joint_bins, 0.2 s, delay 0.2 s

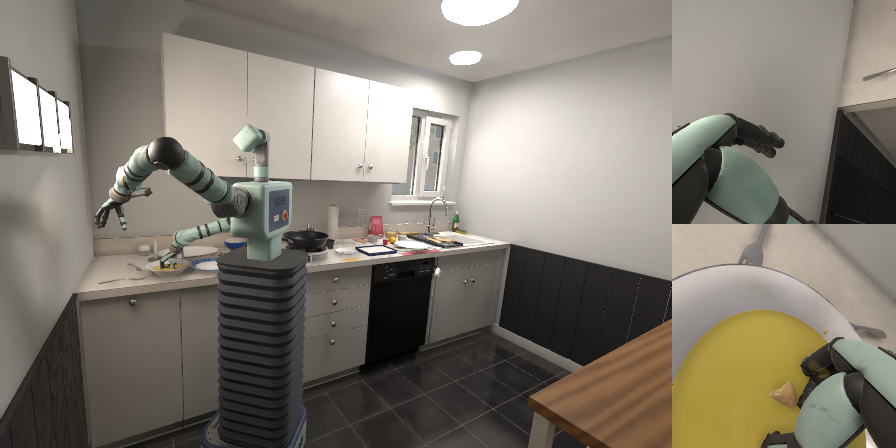R joints 52 22 -61 55 60 -58 46, 562 -104 -6, -15 -4 -99, 95 27 -16, 6, tips 14 22 90, 16 44 92, 5 36 62. L joints -10 123 8 124 100 -47 61, 397 362 332, 0 0 -100, -100 0 0, 81, tips 13 10 103, 18 -89 104, 3 -89 105. Torso joints 432. Base. Camera -617 1299 576, 20 -97 -17, -98 -21 5

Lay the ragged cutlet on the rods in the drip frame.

128 128 128 128 128 128 128 0 128 135 125 129 124 125 128 128 126 128 128 128 128 128 128 128 255 128 128 128 128 128 128 128 128 128 128 128 128 128
